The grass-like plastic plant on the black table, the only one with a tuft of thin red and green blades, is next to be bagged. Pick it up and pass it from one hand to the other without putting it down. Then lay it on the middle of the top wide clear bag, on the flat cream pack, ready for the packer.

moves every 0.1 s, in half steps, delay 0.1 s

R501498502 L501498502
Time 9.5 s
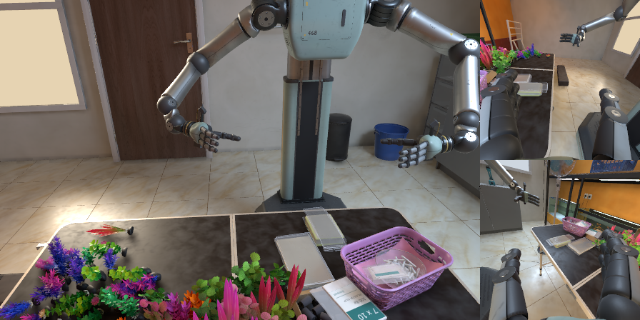C525 R487610525585511449452478415126t500425645i523574647m500574647r477574647e453556619 L630615510401511499499499600126t500576645i523426647m500426647r477426647e706545571

Ri500503499r500503499
Ri500511495r500511495
Ri500517491r500517491
Ri500521487r500521487
Ri500517489r500517489
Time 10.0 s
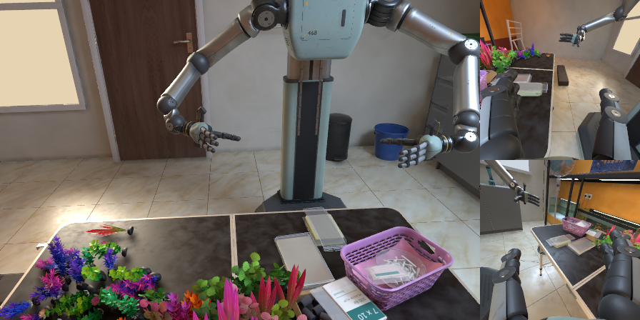C525 R487610525585511449452478415126t500425645i523586641m500574647r477586641e453556619 L630615510401511499499499600126t500576645i523426647m500426647r477426647e706545571

Ri500512492r500512492
Ri500508494r500508494
hold
hold
Li500498499r500498499
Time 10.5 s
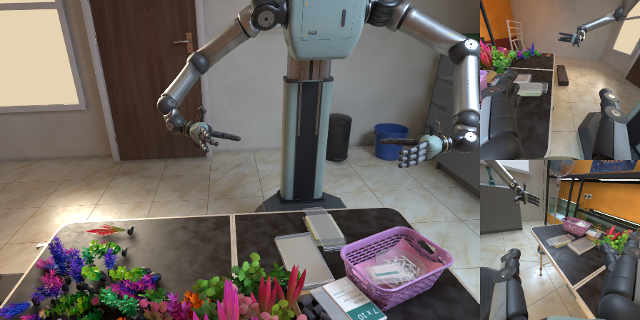C525 R487610525585511449452478415126t500424645i523602630m500574647r477602630e453556619 L630615510401511499499499600126t500576645i523426647m500426647r477426647e706545571

Li500490495r500490495
Li500486493r500486493
Li500480489r500480489
Li500485491r500485491
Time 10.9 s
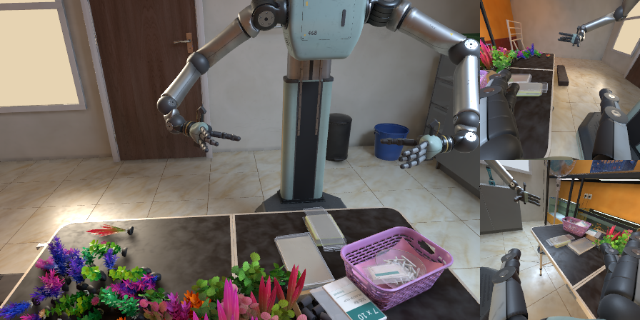C525 R487610525585511449452478415126t500424645i523603629m500574647r477603629e453556619 L630615510401511499499499600126t500576645i523416642m500426647r477416642e706545571

Li500487491r500487491
Li500491493r500491493
hold
Li500497497r500497497
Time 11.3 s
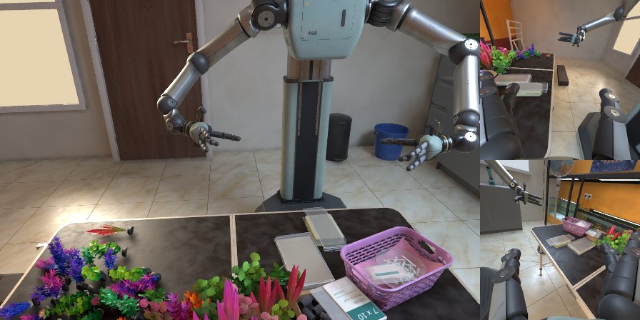C525 R487610525585511449452478415126t500424645i523603629m500574647r477603629e453556619 L630615510401511499499499600126t500576645i523399631m500426647r477399631e706545571

R496490484502506499500t500504500m500496500 L496492500499500498500t500496500m500504500
R486478456506516498500t500507500m500493500 L487482499497500497500t500493500m500508500
R475468432508526497500t500510500m500490500 L482472496496500495500t500490500m500510500
R467464421509532497500t500511500m500490500 L477468496498500494500t500489500m500510500
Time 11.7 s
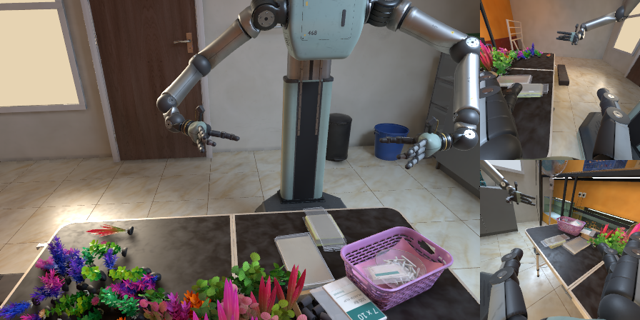C525 R484607518581511443445481419121t500430645i523603629m500568647r477603629e455558620 L628613509401512499499500600121t500571645i523401632m500432647r477401632e707543571

R462462420511534496500t500509500m500490500 L475464494498502494500t500491500m500510500
R458462420511536496500t500508499m500490499 L472460493495502493500t500492500m500511500
R455464423510536498500t500506499m500489499 L469456492495500491500t500494500m500511500
R453464425510536498500t500506500m500489500 L468454493495500491500t500494500m500511500
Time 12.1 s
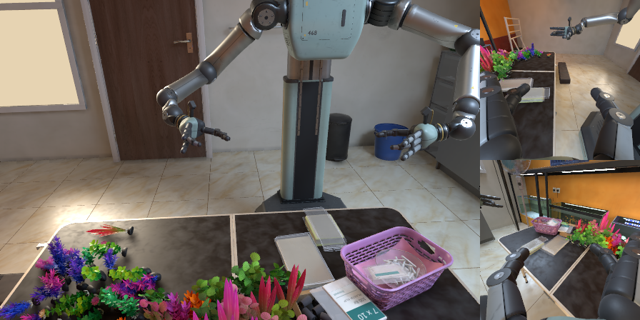C525 R475599499565514425426490434097t500440645i523603629m500555647r477603629e462566619 L622605507402517499499503600097t500560646i523401633m500445647r477401633e709537570

R450466429511536496500t500507500m500489499 L467452491495500491500t500494499m500511497
R450468433511536496500t500508500m500489494 L467452491495500491500t500493499m500511493
R448468438509536497500t500508499m500489489 L467452491495502491500t500492499m500511489
R446468441509536497500t500509499m500489486 L468452493495502491500t500491500m500511487e498468482
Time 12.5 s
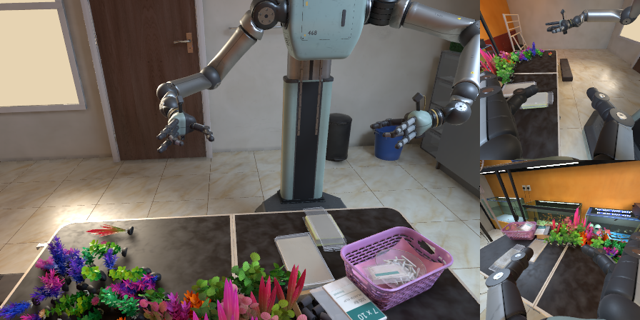C525 R463592483543520412411497455076t500447645i523603629m500541643r477603629e466571615 L614595505403524498500506600076t500553645i523401633m500459642r477401633e711530568

R446468445512536498500t500509496m500490489 L468452493495500491500t500491496m500510490e498466484
R444470452512534498500t500509493m500491494 L469454490497500491500t500490493m500504494
R443470455509534497500t500509490m500496498 L469452490497502491500t500491490m500503498
R442472459509536497500t500509488m500497500 L469450490495502493500t500491488
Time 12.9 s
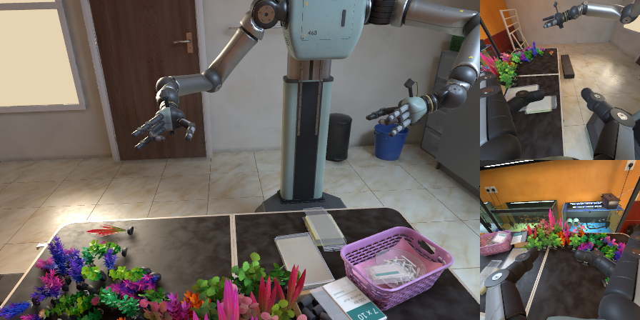C525 R448585470517527405401504484051t500460639i523603629m500528631r477603629e468573606 L606584502405532498501510599053t500540639i523401633m500470631r477401633e711521565

R445474465512536498500t500510490m500498500 L469452490495500493500t500491489
R443472468512536498500t500509494 L469452490495500491500t500494498i500497497m500505499r500497497
R445470471511536496500t500501503i500499500m500495499r500499500 L469452492495500491500t500494502i500499499m500514494r500499499
R445472478511536496500t500504502i500497503m500486494r500497503e493488462 L471450489495500491500t500503501i500496496m500499500r500496496
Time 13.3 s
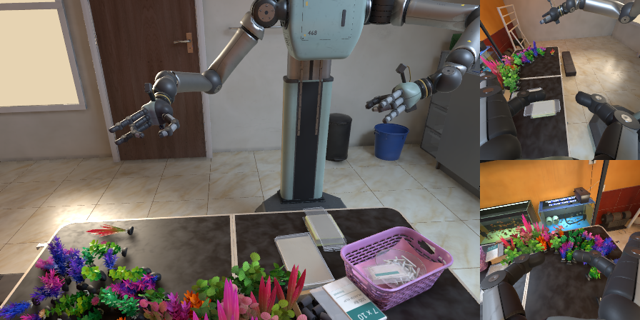C525 R436580463495535406401507508039t500470629i523603629m500526631r477603629e468572600 L600575500407537497502513599041t500532631i523402633m500473630r477402633e710517562

R447472483512534498500t500497499i500500499m500501500r500500499 L471450489495500491500t500500497
R448472487512534498500t500501497 L471452489495502491500t500500497i500496496m500492503r500496496e482466475
R451472488510536498500t500502498 L471452491495502491500e482466475
R450470493510536498500i500504496m500503501r500504496 L471452489495500491500i500494494r500494494e483468476
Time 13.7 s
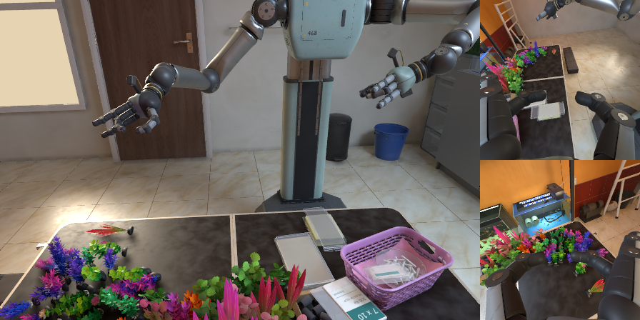C525 R424575459473543414406508534037t500469629i523599632m500524630r477599632e466569592 L593564497410543496504517598042t500532630i523402633m500472630r477402633e707511558

R454470498511534496500i500504496r500504496 L471452489495500491500e479468478
R456470503511536496500i500504496r500504496 L471450489495500491500
R460472506511536496500i500504496r500504496 L473450491495500491500i500496496r500496496
R462470507512534498500i500504496r500504496 L473450491495500491500
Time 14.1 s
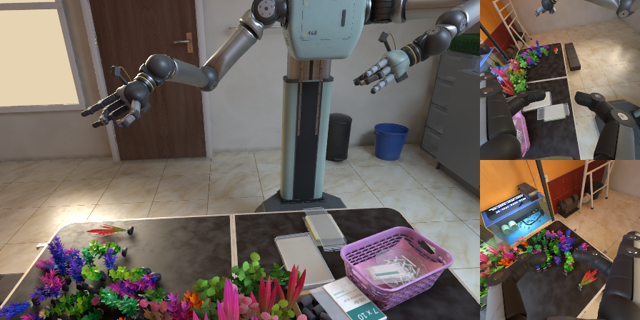C525 R413570458453552428419507558037t500472629i523599633m500526630r477599633e465565583 L586554494413548495505520598042t500531629i523401632m500471630r477401632e703504554

R466468511512534498500i500504496r500504496 L472450489495502491500
R469468515511536496500 L474450488495502491500
R475468518509536497500 L475452490497500491500e470460481
R477466519510536498500 L475450490495500493500i500496496r500496496e466456483
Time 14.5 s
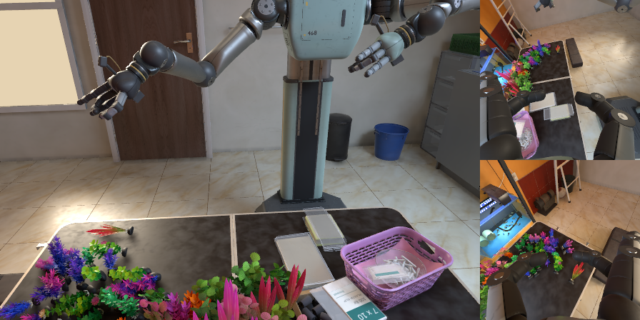C525 R405563461437560450440503580037t500472629i523598633m500526630r477598633e463557573 L579543491417555493508523597042t500531629i523402633m500471630r477402633e696494549

R480464522512534498500i500504496r500504496 L475450490495500493500e469462484
R485464523511534496500 L477456489495500493500
R489464523511536496500 L479460490495500493500
R494464525511534496500 L485464493495500493500i500496496r500496496
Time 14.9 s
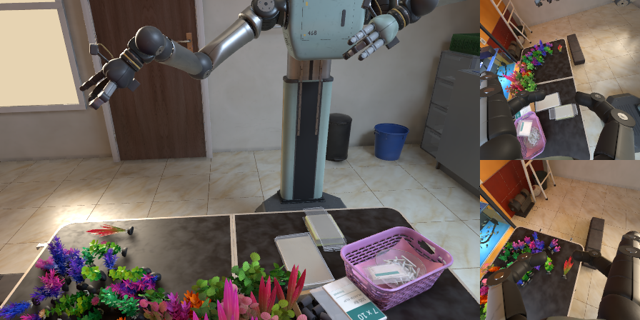C525 R401557465429564470460498592037t500472629i523598633m500526630r477598633e461550567 L574534488419559492509526596042t500531629i523402633m500471630r477402633e691488547

R496464525509530497500i500504496r500504496 L487468494496500495500
R500468523509526497500 L486472497499500496500
R502478516506518498500 L493480498499500496500i500494494r500494494
R503488508502508499500
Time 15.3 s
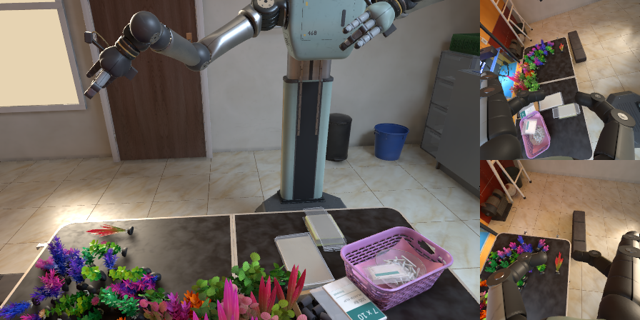C525 R400550470427568492481492598037t500472629i523598633m500526630r477598633e461540560 L571528486422562491510527596042t500531629i523402633m500471630r477402633e686482545

Ri500504496r500504496
Li500496496r500496496
Ri500506494
L501498502
Rr500504496
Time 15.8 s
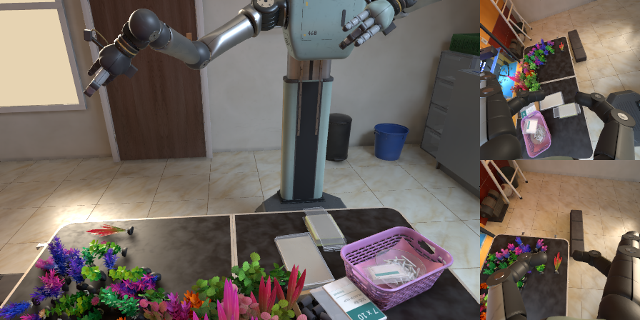C525 R400550471427568493482491598037t500472629i523598633m500526630r477598633e461540559 L571527486422562491510528596042t500531629i523401632m500471630r477401632e686482545

R504496505i500504496
Li500496496r500496496
hold
Rr500504496
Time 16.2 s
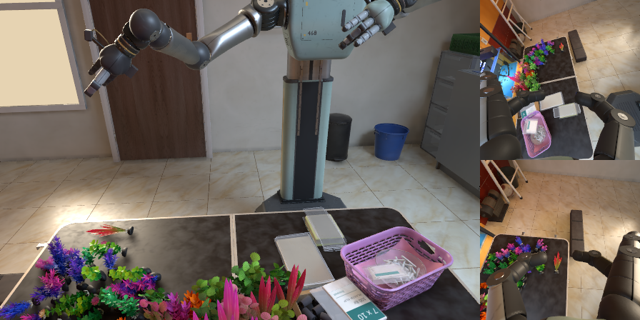C525 R400549471427568492482491598037t500472629i523599633m500526630r477597634e461540560 L571527486422562491510528596042t500531629i523402633m500471630r477402633e686482545

hold
Ri500504496 Li500496496r500496496
R503500503 L503502503
R503506503r500504497e502506495 L503508503e497508499
R503514503e502514495 L503516503e496516500
R501520504i500504496e502522495 L501522504i500496496r500496496e495526498
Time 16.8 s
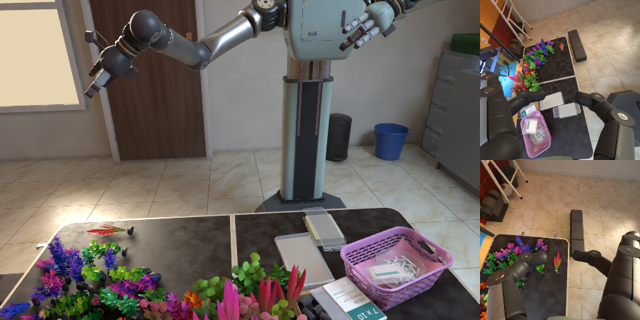C525 R400551471427568492482491598037t500472629i523598633m500526630r477598633e461541560 L571529486422562491510528596042t500531629i523402633m500471630r477402633e686483545

R501528502r500504496e502528495 L501528502e495534498
R503534501e502536495 L501536502e497540497
R503538503r500504497e501538497 L503542503e497542497
R503546503i500504496r500503498e502540499 L503548503i500496496r500496496e499546496
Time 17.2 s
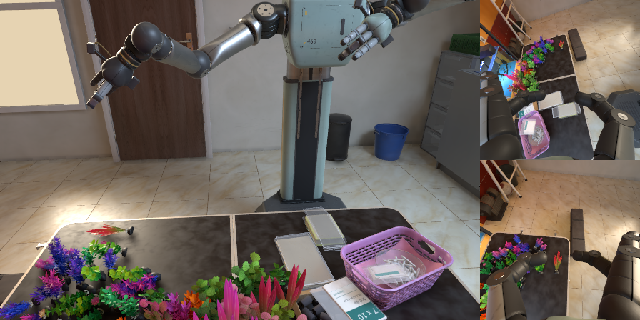C525 R400559471427568492482491598037t500472629i523598633m500526630r477599632e461547559 L571536486422562491510528596042t500531629i523402633m500471630r477402633e686489545

R501542504i500506494r500504497e501538497 L503542503e497544497
R501544504r500501499e501540497 L501542504e497544497
R501540504e503540497 L501542504e497544497
R503534503i500504496e502536495 L501534502i500496496r500496496e495538498
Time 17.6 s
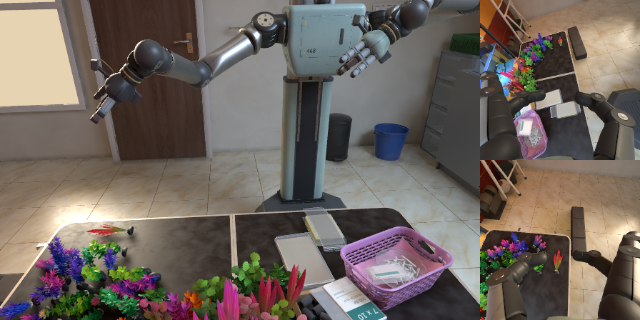C525 R400569471427568492482491598037t500472629i523599632m500526630r477602630e461557560 L571547486422562491510528596042t500531629i523403634m500471630r477403634e686499545

R503536503e502538495 L503536501e495540498
R501538504e502540495 L503540503e497544497
R503540501e503540497 L501542504e497546497
R503536501e500536496 L501538502i500496497r500496497e497540497
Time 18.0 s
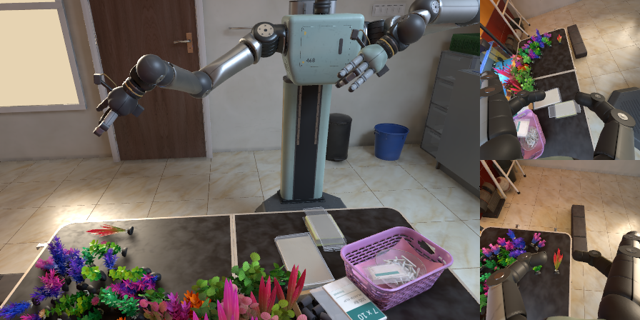C525 R400578471427568492482491598037t500472629i523599633m500526630r477602629e461566560 L571556486422562491510528596042t500531629i523403634m500471630r477403634e686508545

R503538503i500504496e501538497 L503540501e497540497
R501534504e501536497 L503536503e497540497
R501532504e500534496 L501534504i500496496r500496496e497538497
R501532504e500536496 L501534502e495538498
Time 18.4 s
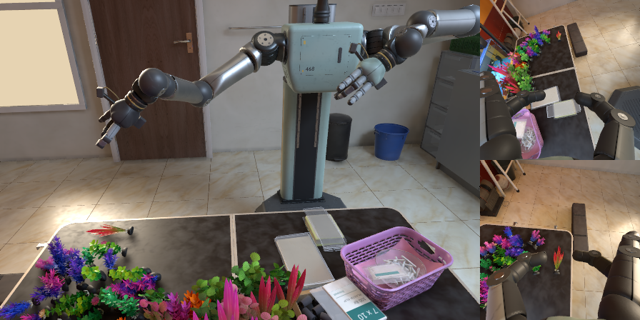C525 R400587471427568492482491598037t500472629i523598633m500526630r477602629e461575560 L571564486422562491510528596042t500531629i523401632m500471630r477401632e686517545

R501538504i500504496e500540496 L501540502i500496497r500496497e497544497
R503542501e503542497 L503542501i500497498r500497498e497546497
R503540501e503540497 L503540503i500496497r500496497e497542499
R503536503e501538497 L503536503i500499499r500499499e497540499
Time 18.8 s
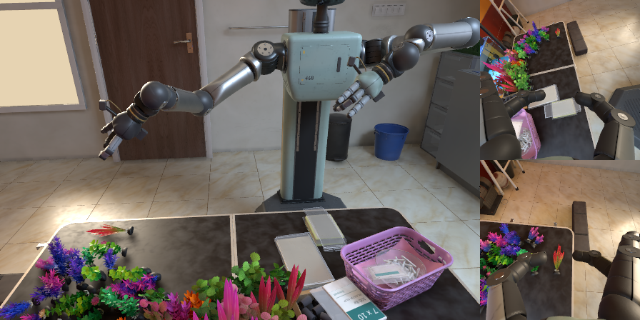C525 R400596471427568492482491598037t500472629i523598633m500526630r477602629e461584560 L571574486422562491510528596042t500531629i523398630m500471630r477398630e686526545

R501534504i500504496e500536496 L501536504e497540497
R501538504e501538497 L501540502e497544497
R501536502e501538497 L501538502e497542497
R503536501e502538495 L503538501e497540497
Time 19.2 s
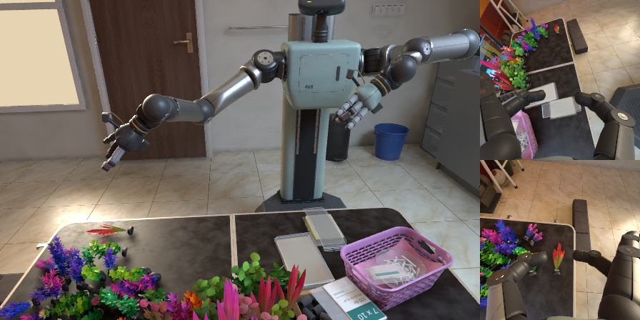C525 R400605471427568492482491598037t500472629i523598633m500526630r477602629e461593560 L571583486422562491510528596042t500531629i523398629m500471630r477398629e686535545

R503538501i500504496e502538495 L503538501e497540499
R501538504e501540497 L501540502e497542497
R501534504e501538497 L501536504e497542497
R501536504e501538497 L501538504e497542499
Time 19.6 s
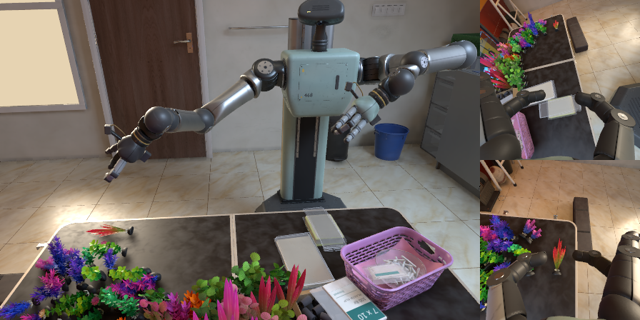C525 R400613471427568492482491598037t500472629i523597634m500526630r477602629e461601560 L571592486422562491510528596042t500531629i523398629m500471630r477398629e686544545

R503536501i500504496e500536496 L503536501e497540499
R503538501e502538495 L503538501e497542497
R501540502e501540497 L503540501e497544497
R501538502e501540497 L501540502e497542497
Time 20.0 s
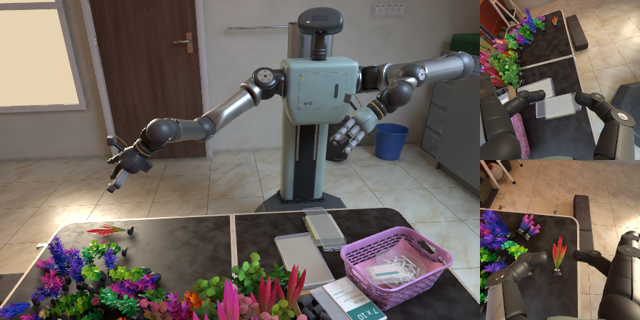C525 R400622471427568492482491598037t500472629i523597634m500526630r477602629e461610560 L571600486422562491510528596042t500531629i523398629m500471630r477398629e686553545

R501538504i500504497e501540497 L501540502e497542499
R503538503e501540497 L501540504e497544499
R503536501e501540497 L503538503e497542499
R503534501i500504496e502538495 L503536501e497540499
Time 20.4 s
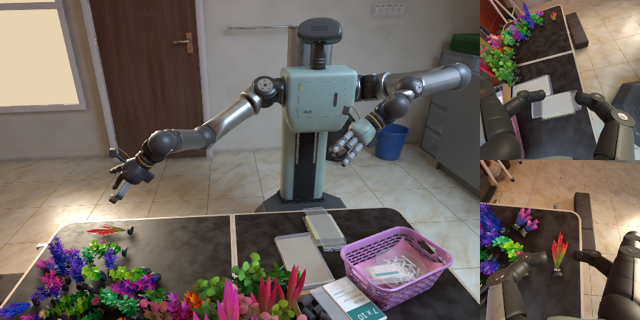C525 R400632471427568492482491598037t500472629i523599632m500526630r477602629e461619560 L571609486422562491510528596042t500531629i523398629m500471630r477398629e686562545

R501530502e500536496 L501532502e496538500
R501524502i500504497e500532496 L501524502e496534500
R501516502i500503498e501522497 L501516502e497524499
R501508504i500504496e501512497 L503512501e497514497
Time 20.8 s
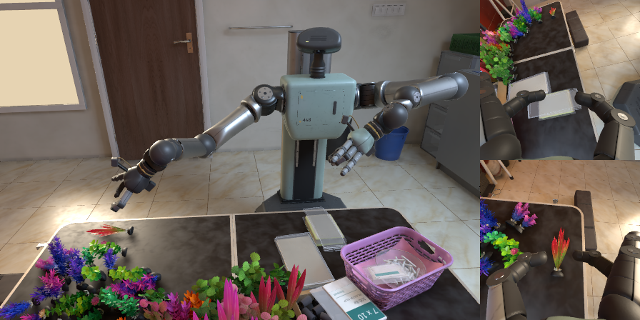C525 R400638471427568492482491598037t500472629i523601631m500526630r477602629e461628559 L571616486422562491510528596042t500531629i523398629m500471630r477398629e686570545

Ri500501499
R503500501i500502498
hold
hold
hold
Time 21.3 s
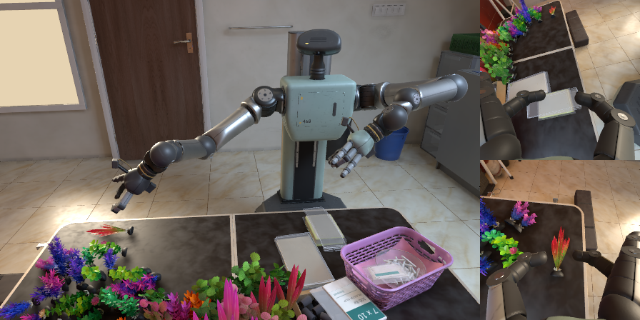C525 R400639471427568492482491598037t500472629i523601631m500526630r477602629e461629559 L571617486422562491510528596042t500531629i523398629m500471630r477398629e686571545

R505520502500502496500
R507544502503502490500
R510562498503502486500
R510566498501504487500
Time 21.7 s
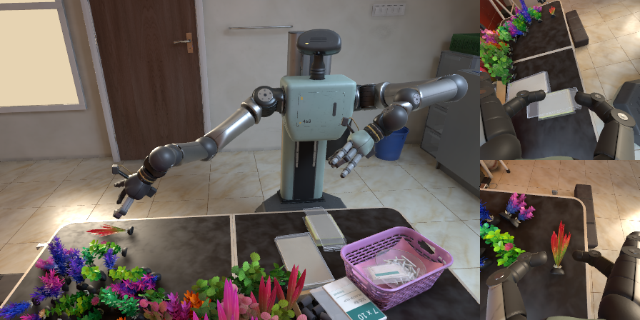C525 R401646471431572494482491598037t500472629i523601631m500526630r477602629e462631559 L571617486422562491510528596042t500531629i523398629m500471630r477398629e686571545

R508568499502504489500
R506564500502502489500
R503556501
R501546502500502496500
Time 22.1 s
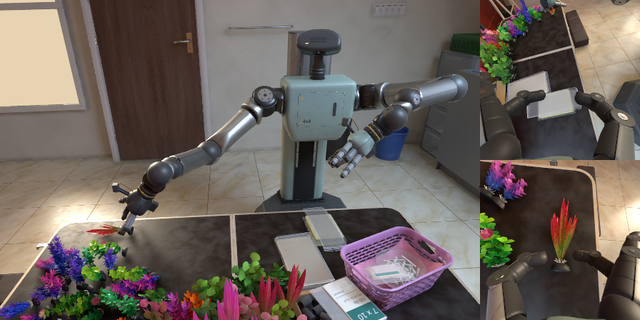C525 R403661470437578497484491598037t500472629i523601631m500526630r477602629e466634557 L571617486422562491510528596042t500531629i523398629m500471630r477398629e686571545

R499534503
R499522503
R499512503
L501498502
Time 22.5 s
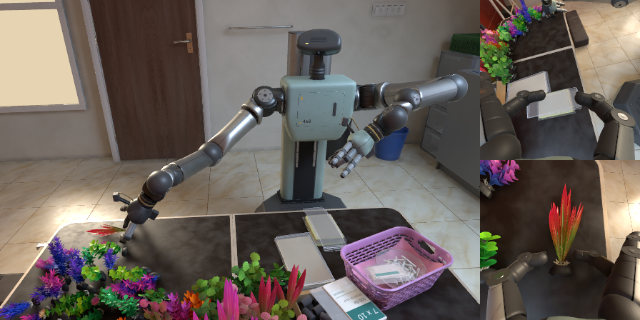C525 R402668470438579497484491598036t500472629i523601631m500526630r477602629e467636557 L571617486422562491510528596042t500531629i523398629m500471630r477398629e686571545

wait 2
R501504504t500501501i500502498m500499500
Rt500504501m500495500
hold
R502504506i500502498m500495500
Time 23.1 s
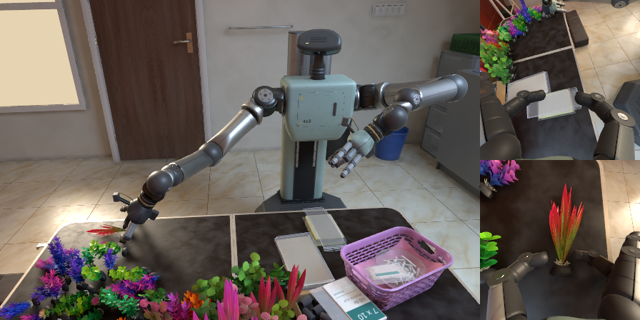C525 R402668470438579497484492598032t500474628i523601631m500524630r477602629e467637557 L571617486422562491510528596042t500531629i523398629m500471630r477398629e685571545

Rt500503500m500495500
Rm500495500
Rt500503500m500495500
R501502504t500503501m500495500
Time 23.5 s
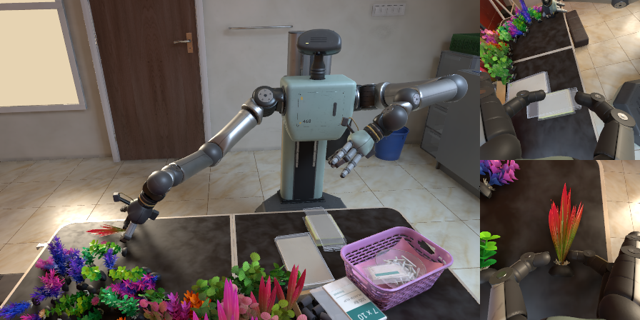C525 R402668470438579497485492598023t500477628i523600631m500517630r477602629e467637557 L571617486422562491510528596042t500531629i523398629m500471630r477398629e685571545

Rt500503501m500495500
Rt500504501m500495500
Rt500504500m500495500
Rt500504500m500495500
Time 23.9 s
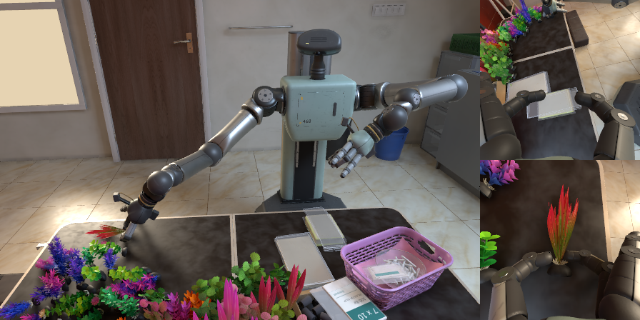C525 R402668470438579497484492598015t500480628i523600631m500512630r477602629e467637557 L571617486422562491510528596042t500531629i523398629m500471630r477398629e685571545

Rt500504500m500495500
Rt500504501m500495500
R501496504t500504501m500495500
R501490504t500501501m500499500
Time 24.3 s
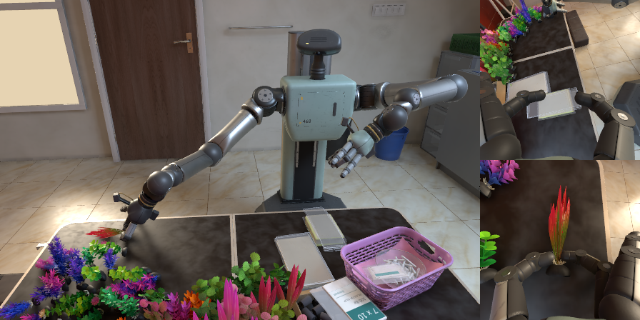C525 R402668470438579497484492598005t500484628i523600631m500507631r477602629e467637557 L571617486422562491510528596042t500531629i523398629m500471630r477398629e685571545

R501482502t500500499i500502498m500498498r500499501
R501476502t500501498i500499501m500497497r500496504
R503474501t500500499i500497502m500498498r500495505
R503474501t500502499i500497502m500497499
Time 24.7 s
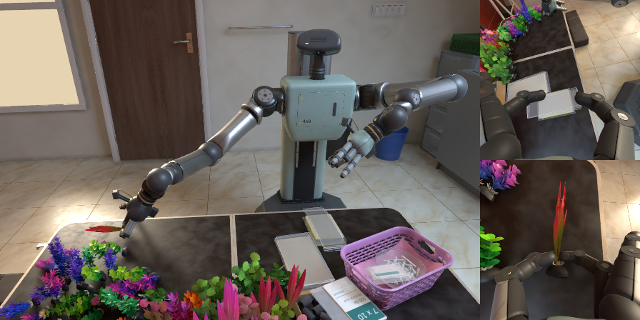C525 R402665470438579497484491598003t500485628i523599632m500505630r477601631e466636557 L571617486422562491510528596042t500531629i523398629m500471630r477398629e685571545

R501474502t500502500i500498502m500498500
R501476502i500495503r500498501
R501482502i500495504r500497502
Rt500502500i500496503m500497499r500497502
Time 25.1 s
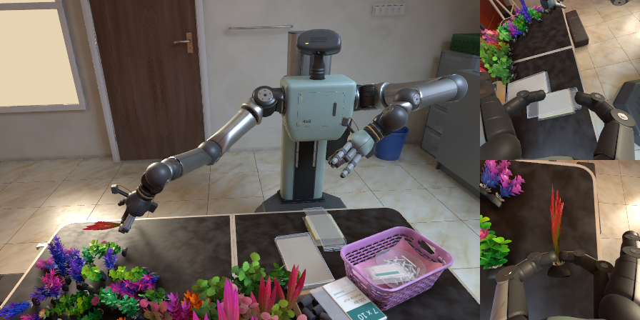C525 R402660470438579497484491598002t500486628i523594636m500505630r477596635e466634556 L571617486422562491510528596042t500531629i523398629m500471630r477398629e686571545

Ri500497502r500496503
Ri500499501
Rt500502499i500499500r500497502
Ri500499500m500497499
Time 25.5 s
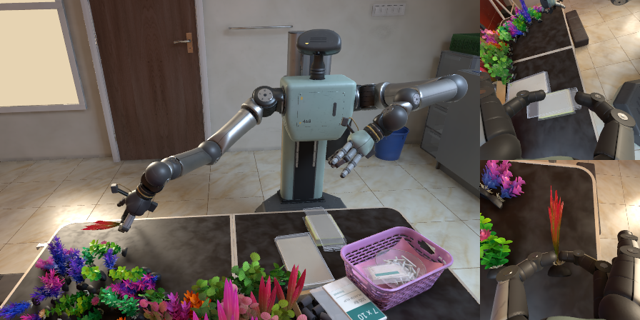C525 R402660470438579497484491598001t500486629i523592638m500505631r477592638e466634556 L571617486422562491510528596042t500531629i523398629m500471630r477398629e686571545

Ri500500499
Ri500501500
Re496490500
R503486503
